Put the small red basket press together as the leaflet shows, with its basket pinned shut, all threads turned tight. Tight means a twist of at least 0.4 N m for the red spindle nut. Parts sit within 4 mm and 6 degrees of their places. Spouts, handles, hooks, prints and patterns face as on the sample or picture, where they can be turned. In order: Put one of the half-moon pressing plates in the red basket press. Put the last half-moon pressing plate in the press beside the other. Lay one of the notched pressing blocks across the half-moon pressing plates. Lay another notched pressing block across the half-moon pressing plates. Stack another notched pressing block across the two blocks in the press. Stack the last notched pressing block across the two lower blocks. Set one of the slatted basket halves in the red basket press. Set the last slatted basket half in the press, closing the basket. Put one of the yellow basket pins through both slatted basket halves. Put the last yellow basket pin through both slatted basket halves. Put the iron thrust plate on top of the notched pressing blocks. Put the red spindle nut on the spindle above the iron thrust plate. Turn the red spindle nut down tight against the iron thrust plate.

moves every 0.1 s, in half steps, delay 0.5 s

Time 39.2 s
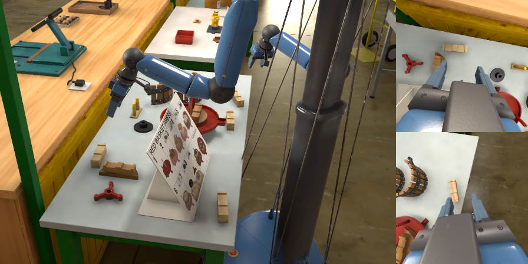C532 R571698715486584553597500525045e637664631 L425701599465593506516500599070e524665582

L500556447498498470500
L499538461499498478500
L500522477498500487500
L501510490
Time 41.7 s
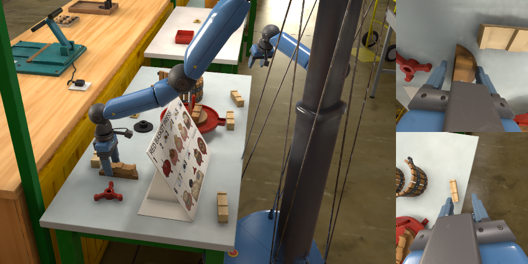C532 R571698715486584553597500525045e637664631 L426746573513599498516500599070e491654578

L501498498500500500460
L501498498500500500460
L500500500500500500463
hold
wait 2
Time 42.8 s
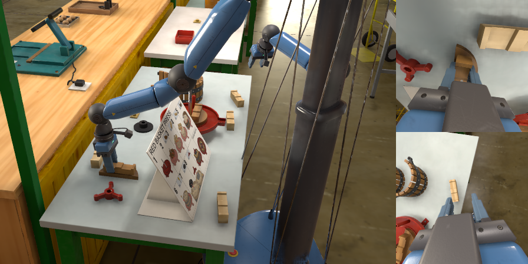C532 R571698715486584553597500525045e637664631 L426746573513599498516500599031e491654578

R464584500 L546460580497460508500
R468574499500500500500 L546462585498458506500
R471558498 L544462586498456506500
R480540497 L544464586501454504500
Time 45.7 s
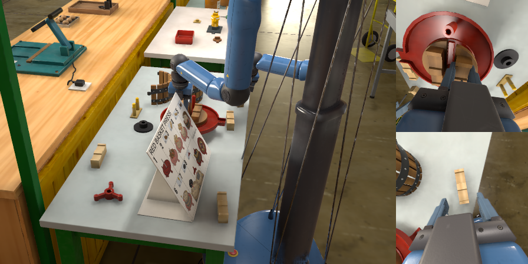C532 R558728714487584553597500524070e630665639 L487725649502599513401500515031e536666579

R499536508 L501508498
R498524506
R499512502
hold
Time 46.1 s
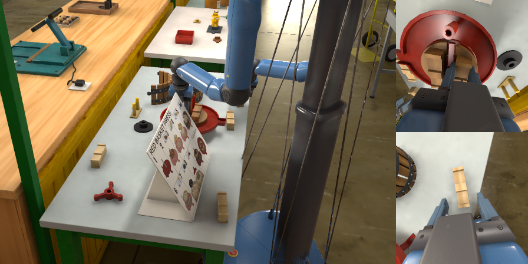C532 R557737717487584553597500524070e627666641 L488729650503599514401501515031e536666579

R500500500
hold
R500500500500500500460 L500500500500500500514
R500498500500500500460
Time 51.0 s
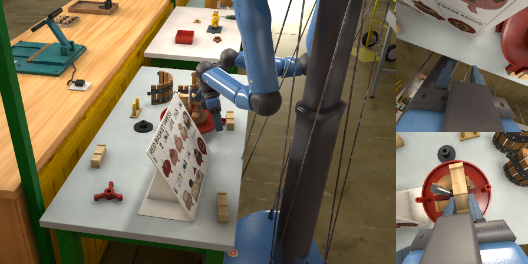C532 R504715662446584508515500599032e615665645 L527719607526596487501513599045e557658550

R502518501
R500518500
R500516500
hold
hold
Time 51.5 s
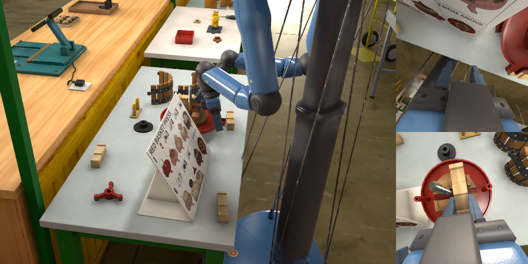C532 R504717662446584508514500599032e615665645 L527719607526596487501513599045e557658550

hold
hold
R500500500500500500514
hold
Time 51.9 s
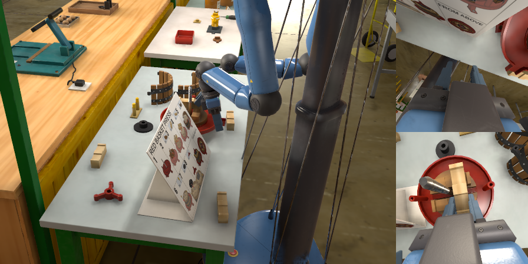C532 R504721662446584508514500599032e615665645 L527719607526596487501513599045e557658550

hold
hold
hold
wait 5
R504486499 L488492509504500501500
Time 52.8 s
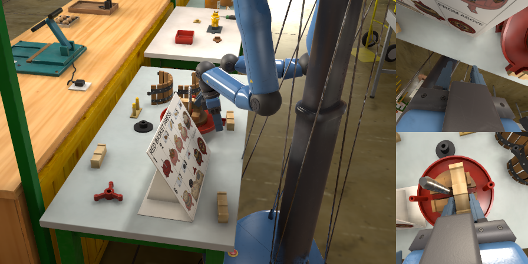C532 R504721662446584508514500599043e615665645 L527719607526596487501513599045e557658550

R509468499 L474482520509502503500
R516454497500498500500 L455470537517504506500
R527448497500494500500 L439460552522506510500
R551464499500476500500 L428454559522506514500
R580486501500456500500 L423456560522506516500
R597502503500444500500 L421458561520504520500
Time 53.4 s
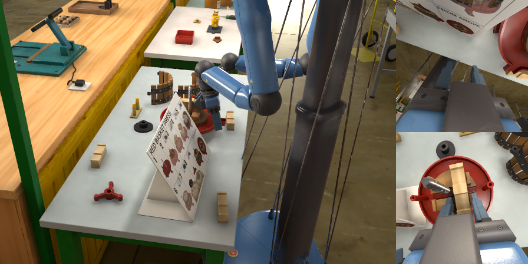C532 R505719662446584508514500599046e615665645 L525718608526596490501510599045e558658550

R603510503502440501500 L418462562520504522500
R606512502502440501500 L413468560518504526500
R604510501500440500500 L406478554515506524500
R592508499500446500500 L403490529507516522500
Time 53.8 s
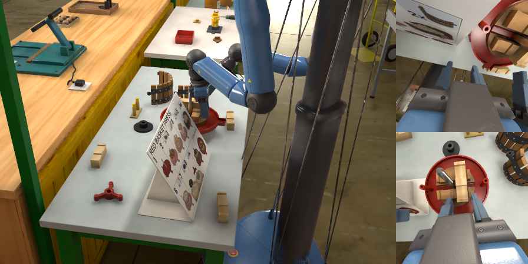C532 R514710661446584501502500600046e622666644 L511709620517598504505495600045e556661558

R574508501501454498500 L399502502500528517500
R552508502501468498500 L405512474497538509500
R533506501501480498500 L410518455495546502500
R517504500 L418520443494550498500
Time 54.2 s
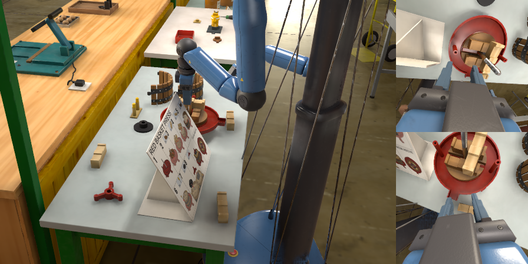C532 R537712662450584478458499591046e635665638 L492701633501598518511482598045e548664568

L422520438497550497500
R500500500 L422520438503550497500
R500500500500500500500 L419520441508552501500
L420518444511552504500
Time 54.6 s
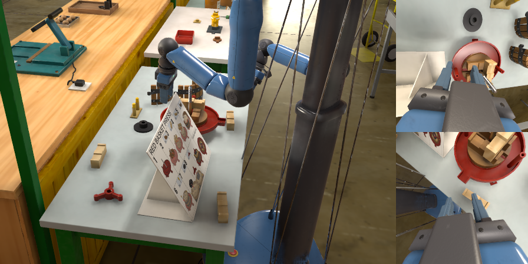C532 R551713662459583464433499574046e637664632 L471702632496598519535484592045e539666577

R500500500 L418516445513552507500
L415516446513550511500
L415514448515550516500
L414514450514550520500
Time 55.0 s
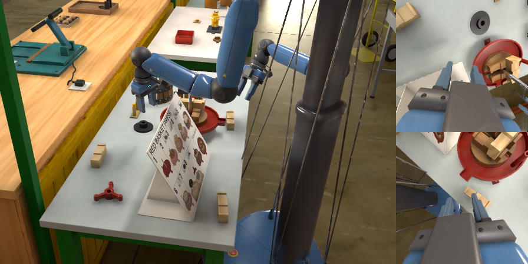C532 R553713662460584463432499573046e637664632 L453707619505598520567482572045e526665583

L414512450513550522500
L422510457513544522500
L434508464512534521500
L456506476507524517500
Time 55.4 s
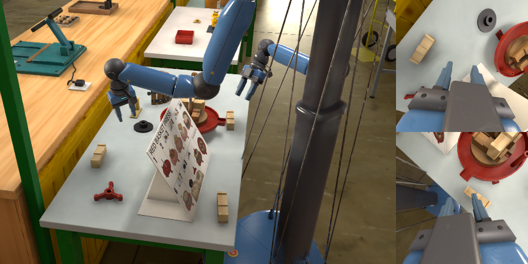C532 R553713662460584463432499573046e637664632 L435710607508596527590481539045e511662583

L474504484502514511500
L489502494502506505500
hold
L500498500
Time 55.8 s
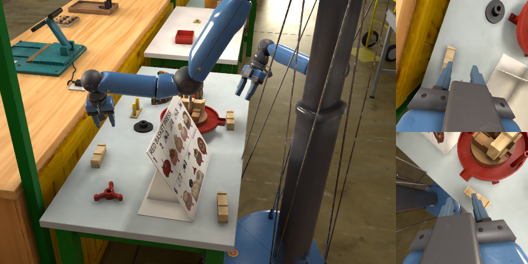C532 R552713662460584463432499573046e637664632 L417713596505593536600493505045e495656579

hold
L500500500
R500510500e500512500 L500510500e502512501
R500526500e500528500 L500526500e502528501
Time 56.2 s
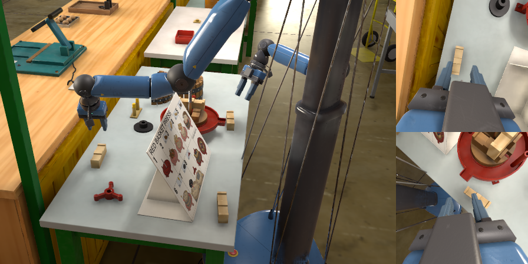C532 R553713662460584463432499573046e637664632 L412714594502592538600500495045e490653576

R500538500e500540500 L502538501e502540501
R500540500e500542500 L500540500e502542501
R500534500e500538500 L500534500e500538500
R500518500e500522500 L500518500e500522500
L500504500
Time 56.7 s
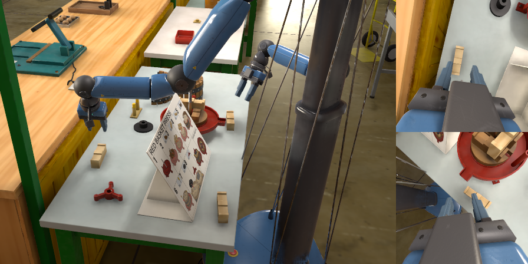C532 R553715662460584463432499573046e637665632 L412716594502592538600500495045e490654576

hold
hold
hold
L497506490500500500525
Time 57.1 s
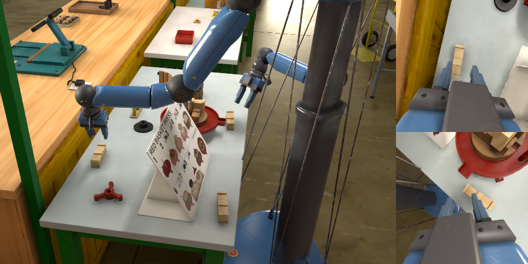C532 R552723662460584463432499573046e637673632 L412724594502592538600500495045e490663576

L492512480
L487516470497500501500
L485520465
L487516470
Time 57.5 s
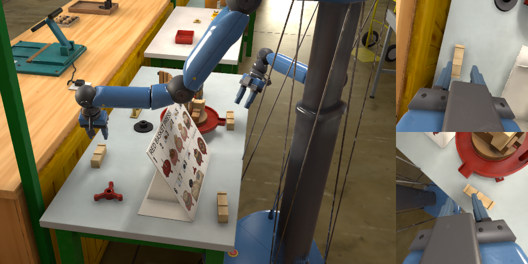C532 R552723662460584463432499573046e637674632 L412724594502592538600500495045e490663576

L492510480
hold
L501502498
L500500500
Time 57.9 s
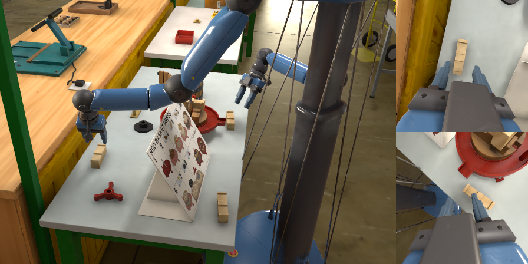C532 R552723662460584463432499573046e637674632 L410727589502593537600500495062e488662575

hold
hold
hold
L501514503
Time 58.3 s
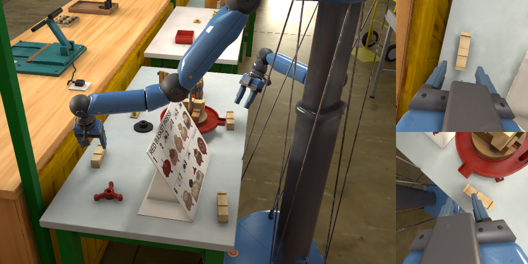C532 R552723662460584463432499573046e637674632 L408729585502593537600500495070e485660573

L500530506
L501546509
L500554511502502501500
L500554511
L499548510500500500500
